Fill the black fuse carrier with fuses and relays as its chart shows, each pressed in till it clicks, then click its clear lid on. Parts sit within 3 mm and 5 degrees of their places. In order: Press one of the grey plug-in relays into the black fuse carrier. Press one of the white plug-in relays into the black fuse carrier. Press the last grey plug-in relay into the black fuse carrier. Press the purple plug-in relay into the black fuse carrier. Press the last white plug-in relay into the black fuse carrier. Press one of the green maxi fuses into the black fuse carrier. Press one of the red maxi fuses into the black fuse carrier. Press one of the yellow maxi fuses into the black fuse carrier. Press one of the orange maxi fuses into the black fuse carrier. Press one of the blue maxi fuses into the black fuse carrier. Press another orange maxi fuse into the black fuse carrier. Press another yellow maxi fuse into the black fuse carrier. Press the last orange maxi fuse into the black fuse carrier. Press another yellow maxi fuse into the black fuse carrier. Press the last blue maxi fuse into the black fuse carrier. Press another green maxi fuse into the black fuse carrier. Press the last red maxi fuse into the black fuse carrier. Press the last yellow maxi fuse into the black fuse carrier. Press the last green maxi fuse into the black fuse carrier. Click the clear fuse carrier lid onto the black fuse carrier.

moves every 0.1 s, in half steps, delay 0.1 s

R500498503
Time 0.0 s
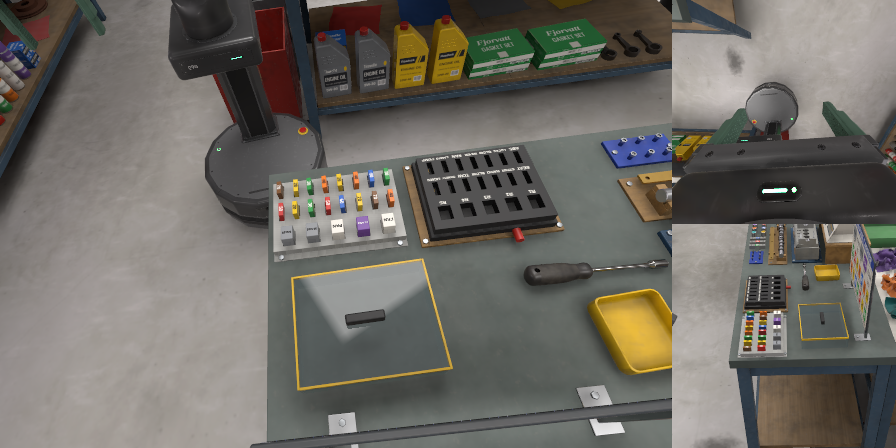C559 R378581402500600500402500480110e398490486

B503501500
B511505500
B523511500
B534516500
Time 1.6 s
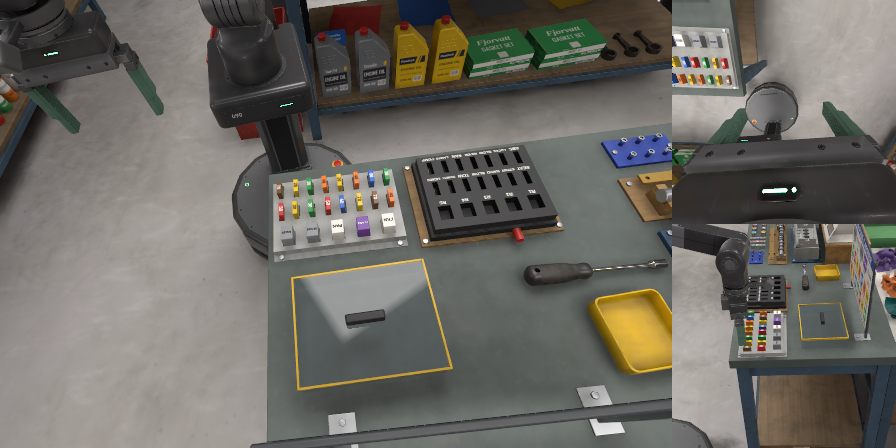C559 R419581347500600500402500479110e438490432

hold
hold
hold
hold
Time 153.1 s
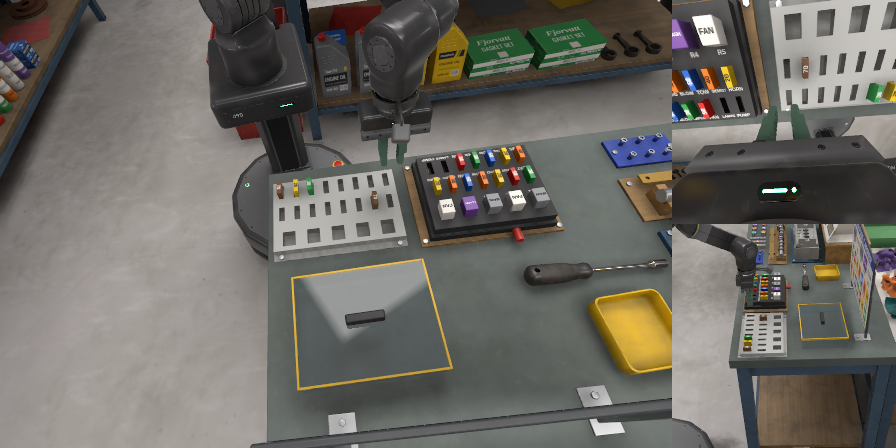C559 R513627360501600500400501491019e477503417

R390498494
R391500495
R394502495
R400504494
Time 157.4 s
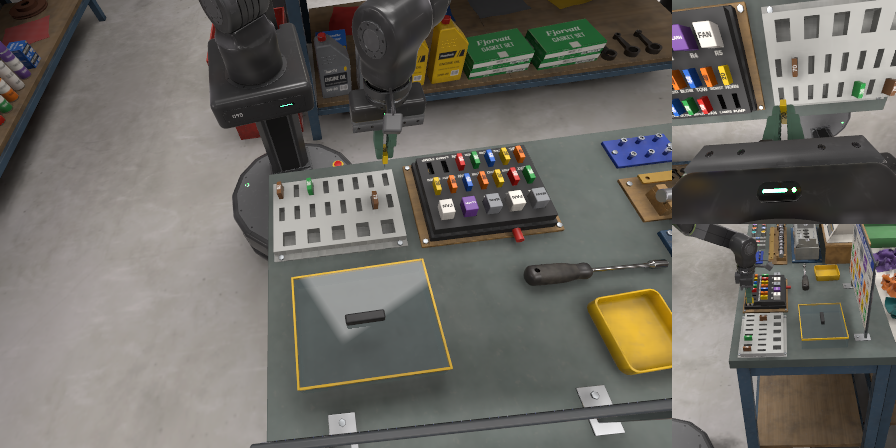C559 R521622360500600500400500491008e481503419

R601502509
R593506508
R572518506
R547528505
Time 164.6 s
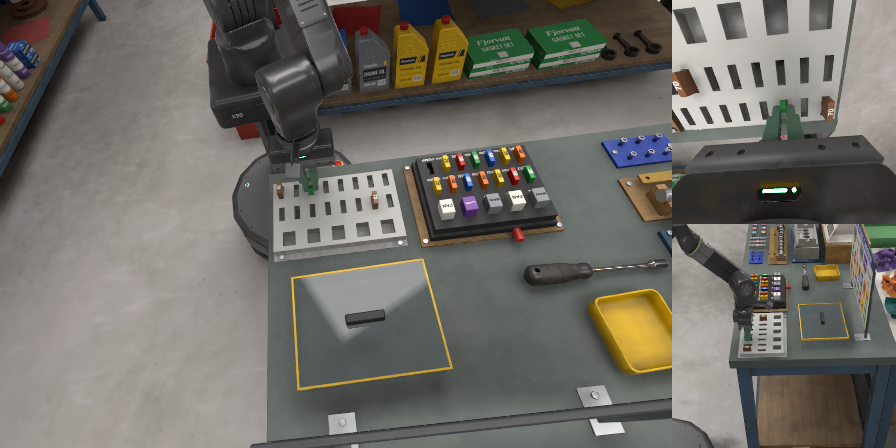C559 R479639357500600500400500491008e468504408

R499488502
R499476502
R499456502
R504438501
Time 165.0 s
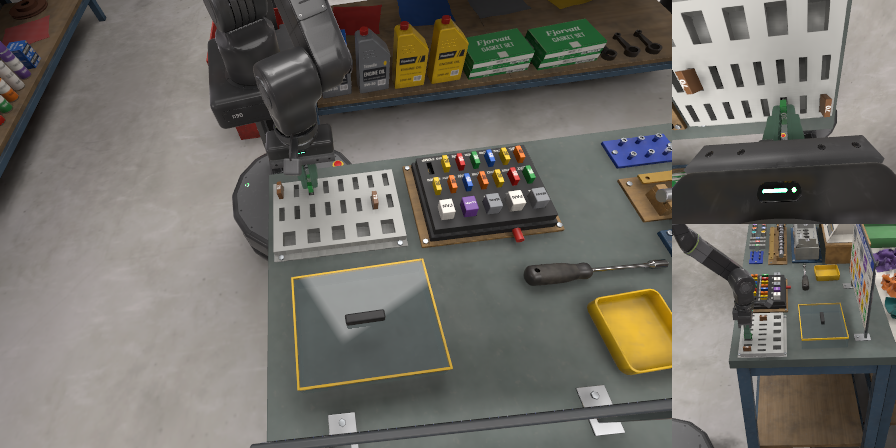C559 R479634357500600500400500491008e466501411

R529432505
R561440507
R586462507
R601486509
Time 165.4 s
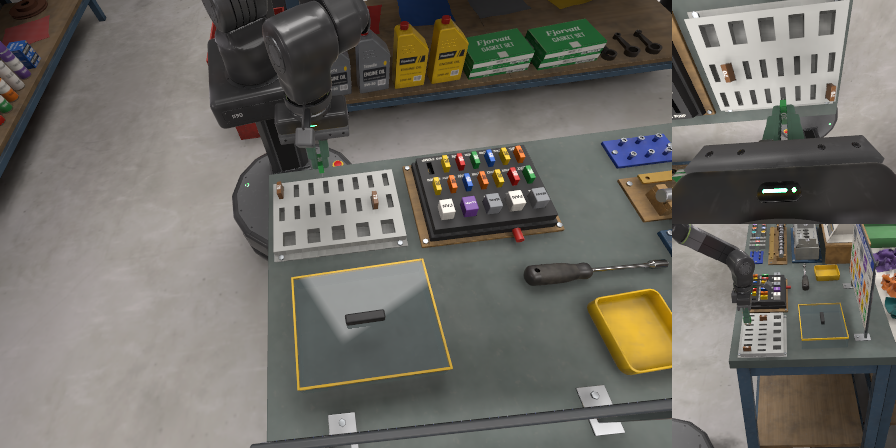C559 R491622358499600500400499491008e467498419

R606498508
R606500508
R605498509
R604498511
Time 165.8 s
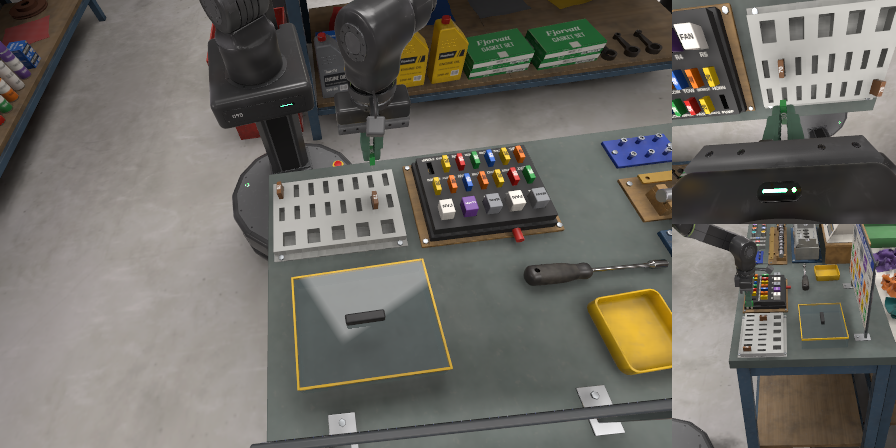C559 R515622360499600500400499491008e478502419

R598502509
R589508507
R569520506
R545530505
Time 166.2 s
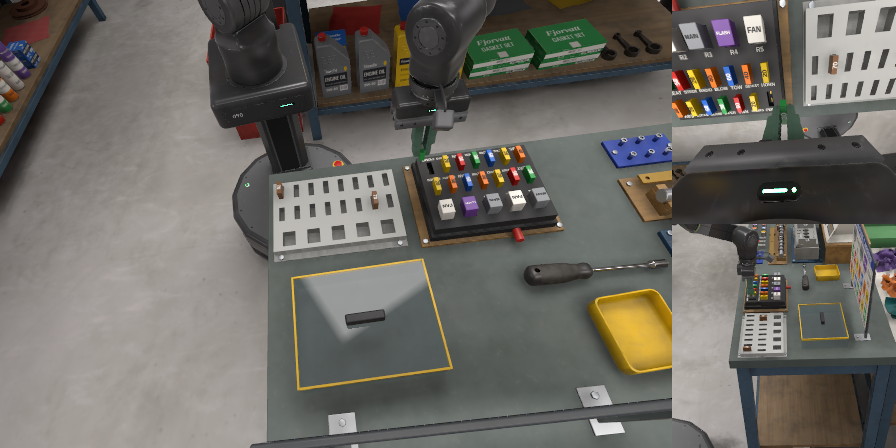C559 R535624361499600500400499491008e490508418

R520528503
R504520501
hold
hold
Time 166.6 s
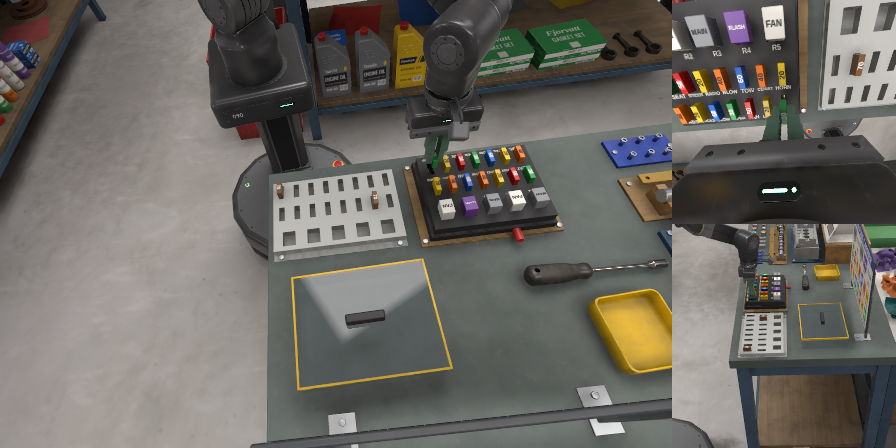C559 R538629361500600500400500491008e493511416

R496498502
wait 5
R496498502
hold
hold
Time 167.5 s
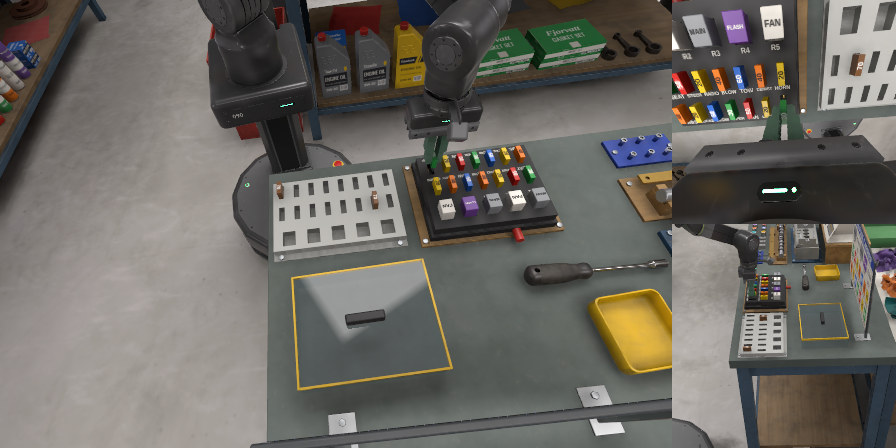C559 R538629361500600500400500491008e493511417

hold
R497506500
R497514500
R499516502
R499516502
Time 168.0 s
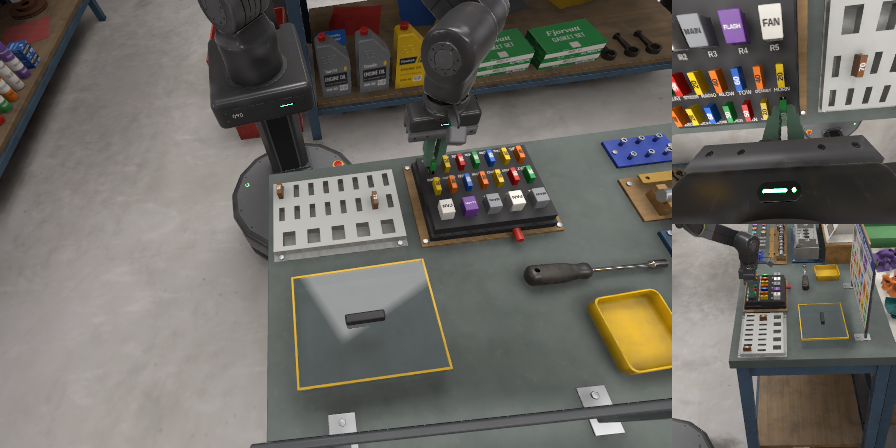C559 R538631361500600500400500491008e494512416

R497518500
R497522500
R497520500
R497524500
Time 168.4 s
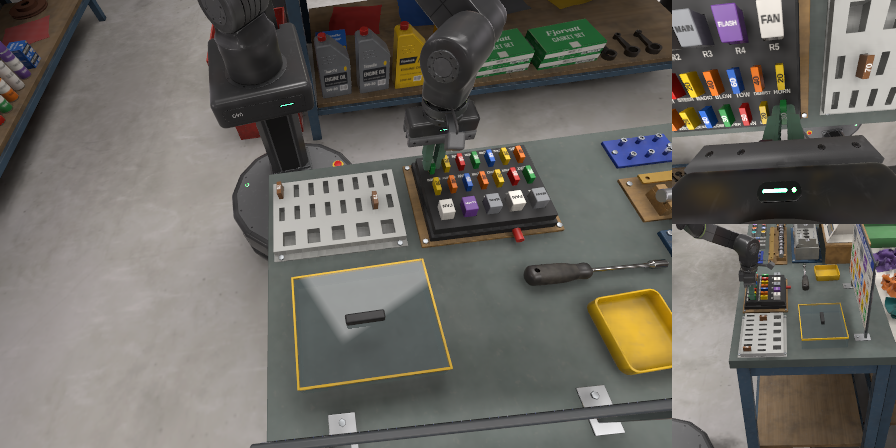C559 R538634361500600500400500491008e495513415

hold
hold
R497508500
R497500500
hold
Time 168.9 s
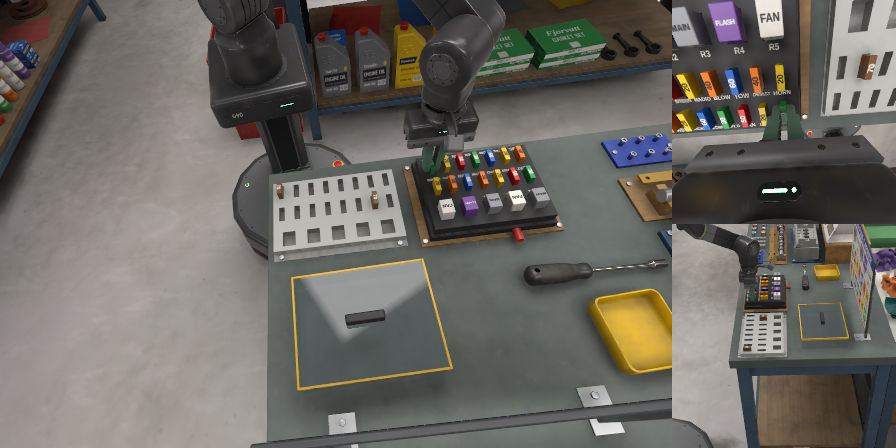C559 R538635361500600500400500491008e495513415

hold
R497500500500500500511
hold
hold
hold
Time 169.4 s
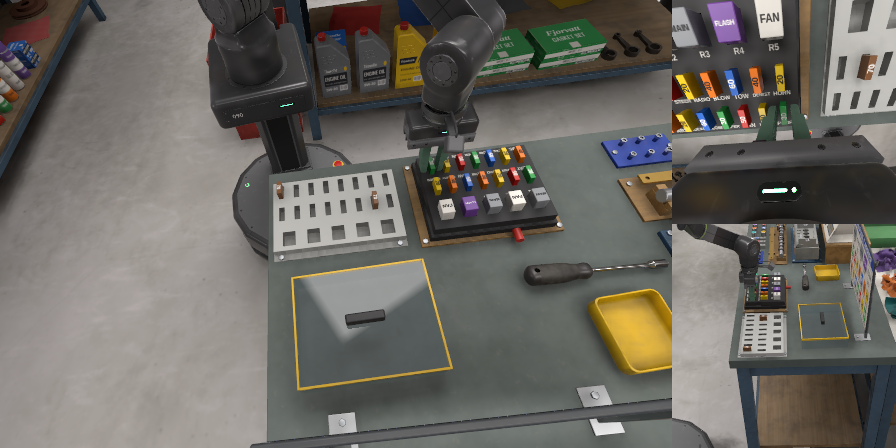C559 R538635361500600500400500491019e495513414

R499496502
R499494502
R499488502
R498480503
R496472502498500499511
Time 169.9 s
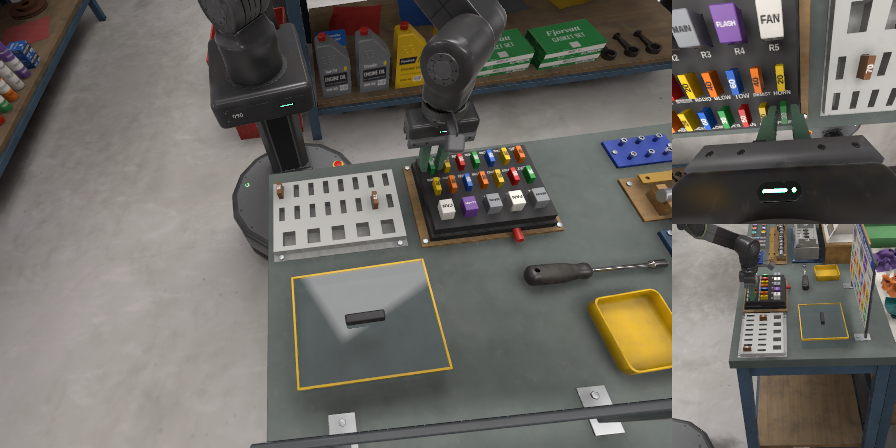C559 R538633361500600500400500491019e494512415

R494466495498506499500
R491462485500514500500
R485466470500520500500
R476474456500522500500
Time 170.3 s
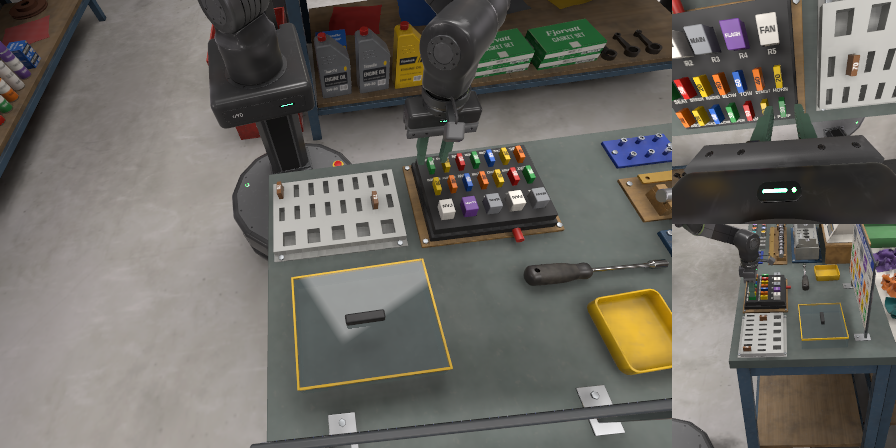C559 R536626359500600500400500498030e491510416

R471486446500524500500
R469494442500526500500
R469498442500528500500
R471498441500530500500
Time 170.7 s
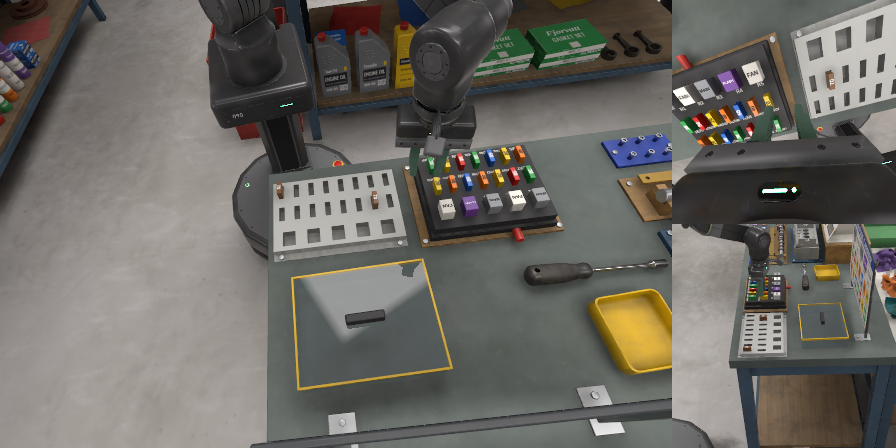C559 R531623347500600500402500518030e488512409

R469498442500532500500
R468498441498532499500
R468498441498532499500
R469498442500534500500
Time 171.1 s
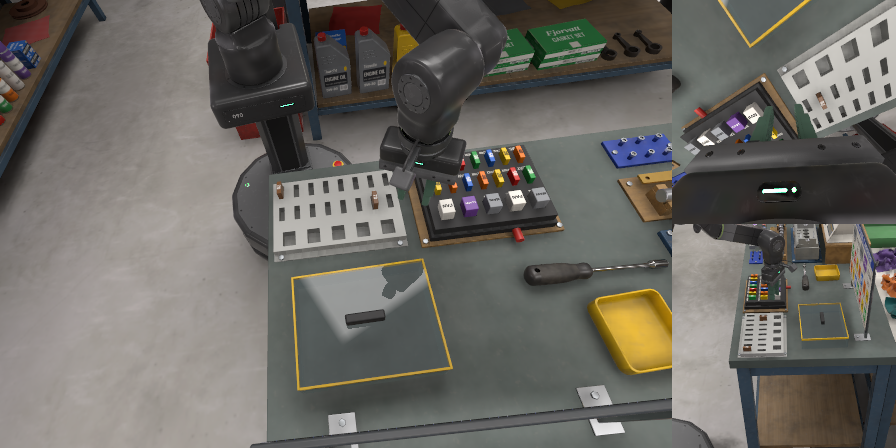C559 R524623333500600500409500541030e486516401

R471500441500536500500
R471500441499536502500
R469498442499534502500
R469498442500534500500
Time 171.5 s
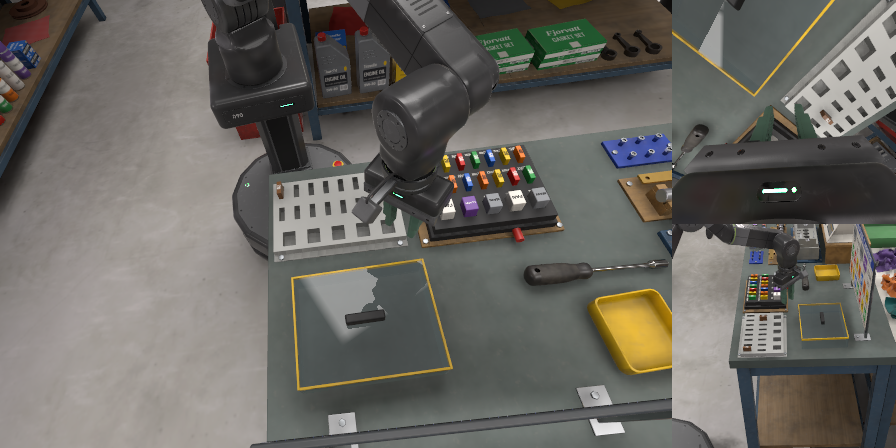C559 R518624320500600500423499564030e484521393

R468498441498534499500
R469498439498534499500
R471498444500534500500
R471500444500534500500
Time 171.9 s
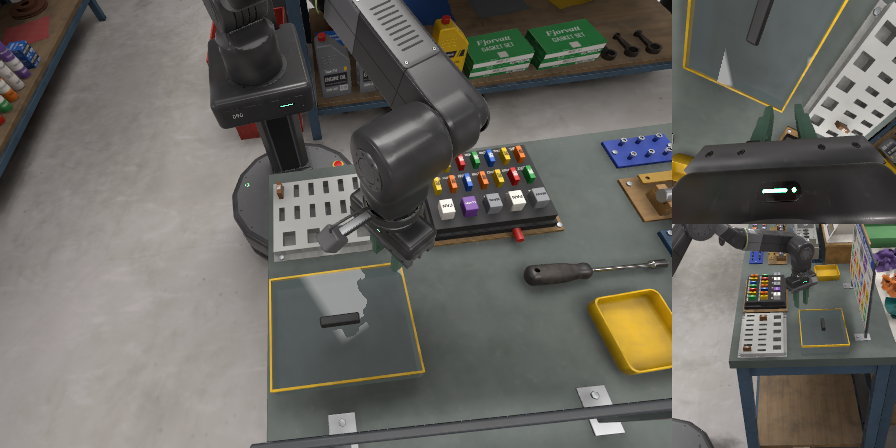C559 R511623306500600500443500582030e482528385

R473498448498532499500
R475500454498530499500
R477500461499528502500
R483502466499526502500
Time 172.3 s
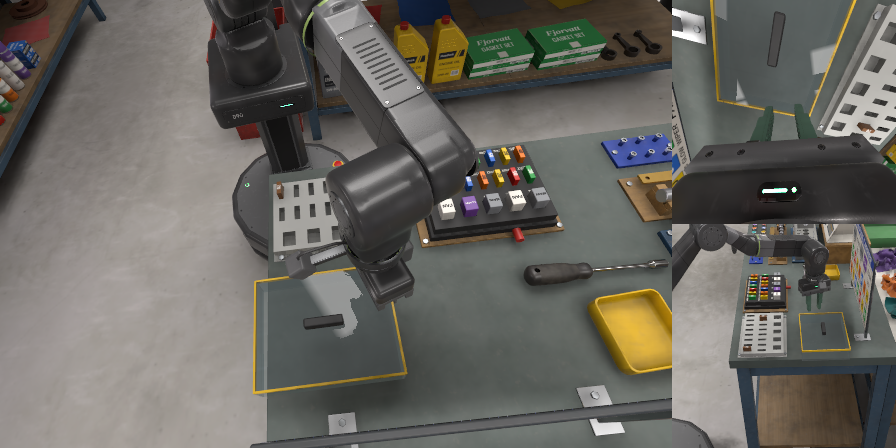C559 R506624295500600500465500594030e480535378

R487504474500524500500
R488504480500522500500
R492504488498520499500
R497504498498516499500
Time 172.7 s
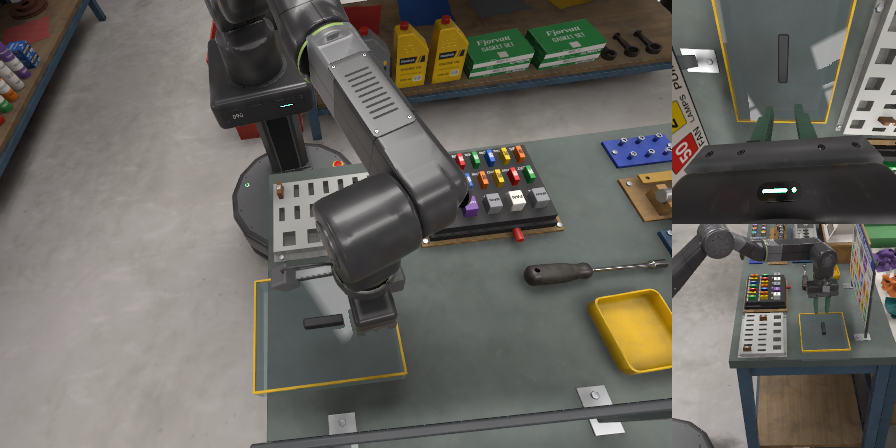C559 R503625289500600500483500598030e479539374

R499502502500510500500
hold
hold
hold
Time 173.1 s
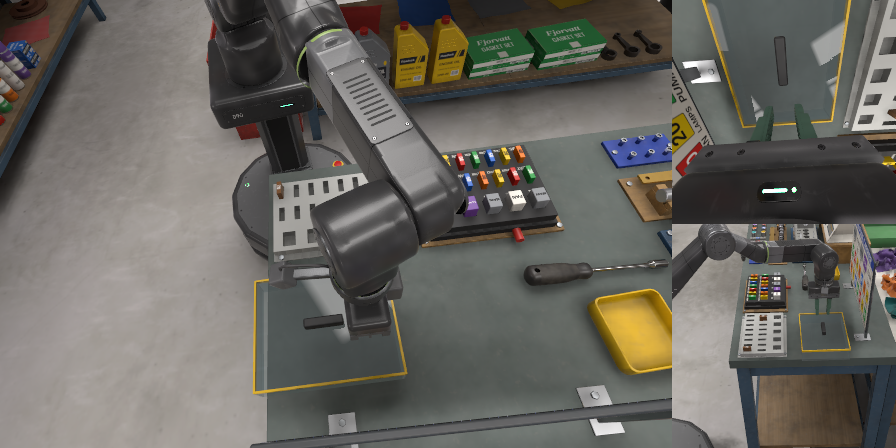C559 R503626289500600500489500599030e479539374

R489498501
R479498501
R462498500500502500500
R448498497
R446498498
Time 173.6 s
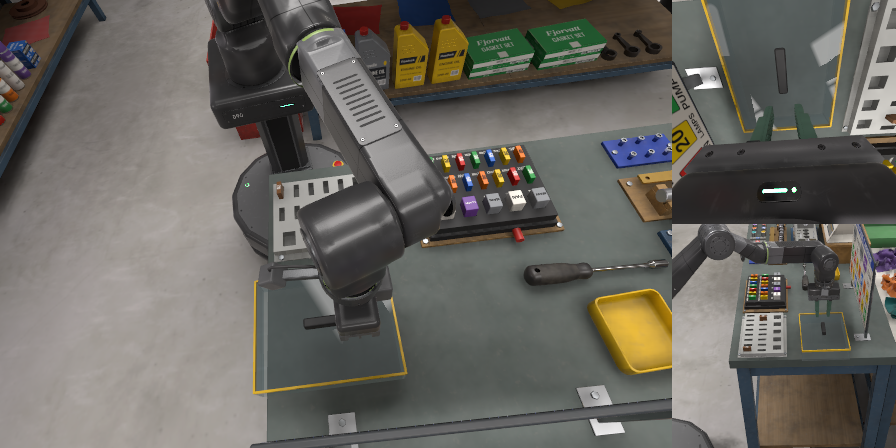C559 R497626288500600500490500599030e476537374

R452498500500502500500
R464498500
R479500501
R490500503
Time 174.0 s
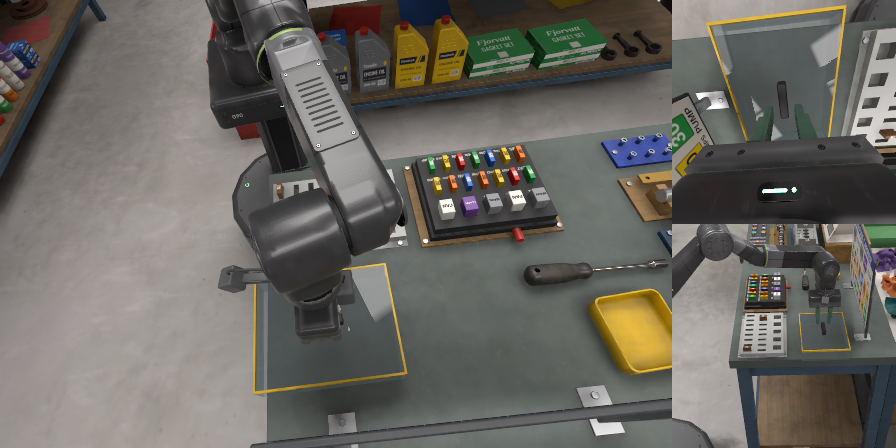C559 R488626288500600500490500600030e472535374

R496498502
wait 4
R500498503
hold
hold
hold
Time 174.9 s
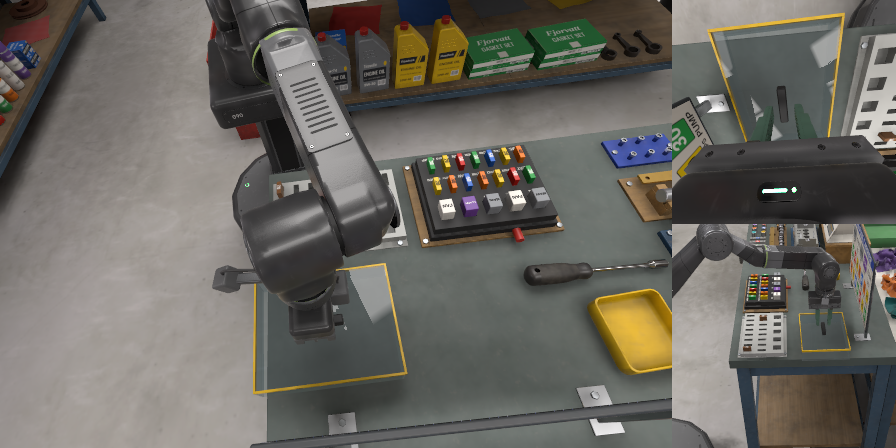C559 R487626288500600500491500600030e472535374

R500512500
R502524501500498500500
R500528503
R499524502
R499514502
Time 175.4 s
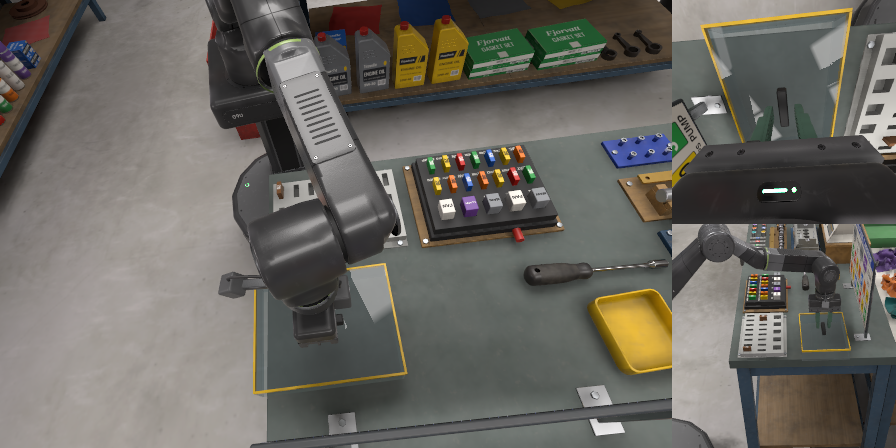C559 R488631288500600501490499599030e472538372

R499506502
hold
hold
R499498502498500499470
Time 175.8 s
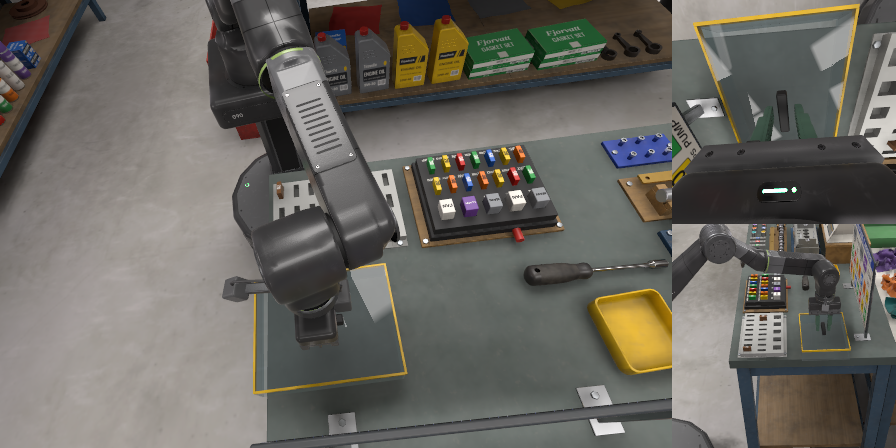C559 R487632288500600501490499599030e472538372

hold
R499498502500500500500
hold
hold
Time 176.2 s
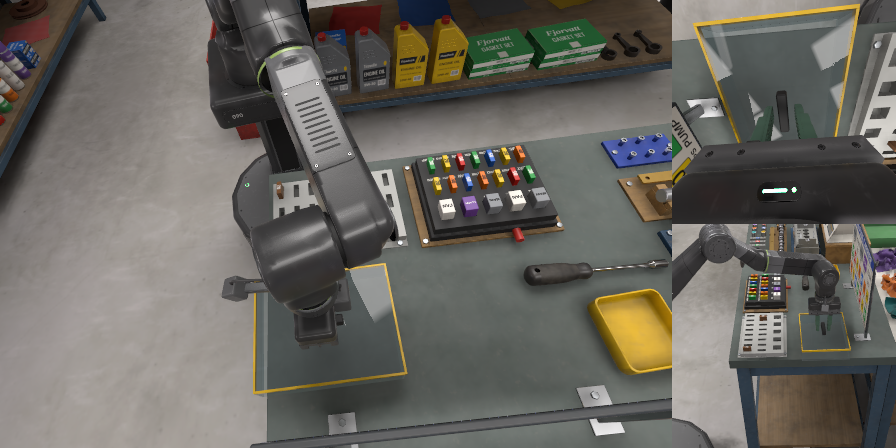C559 R487633288500600500490500599024e472538372

hold
R499496502
R499486502
R499472502
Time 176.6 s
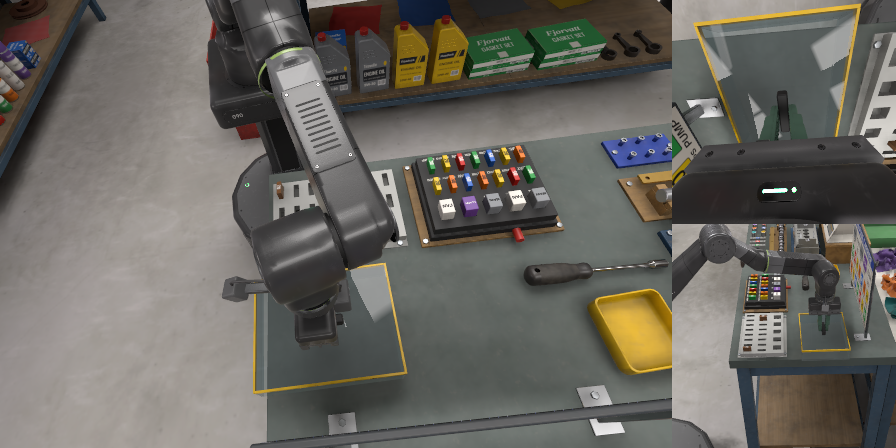C559 R487632288500600500490500599013e472538372

R499450502
R503432505
R521424522
R543428539
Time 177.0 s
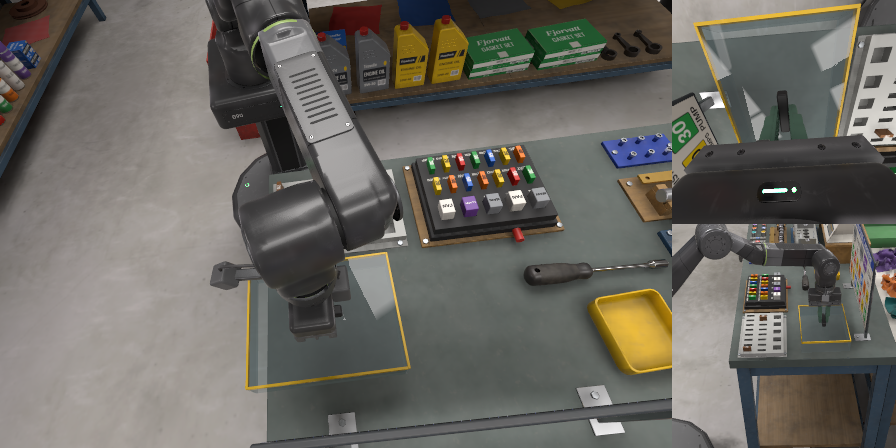C559 R489619289500600500490500599013e472532376

R562454557
R576482568
R582496573
R582498573
